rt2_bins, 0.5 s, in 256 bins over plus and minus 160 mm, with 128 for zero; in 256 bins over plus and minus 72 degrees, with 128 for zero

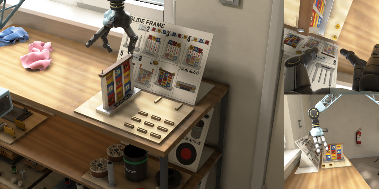R 735 -196 183, -8 -1 -100, -19 98 1, 69, tips 0 -55 176, 30 125 157, 0 37 178, -30 125 157. Camera -780 -1180 1075, 73 42 -53, 48 -88 -3

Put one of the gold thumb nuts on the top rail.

0 114 140 74 128 123 143 186 128 140 128 128 128 128 128 125 128 128 128 128
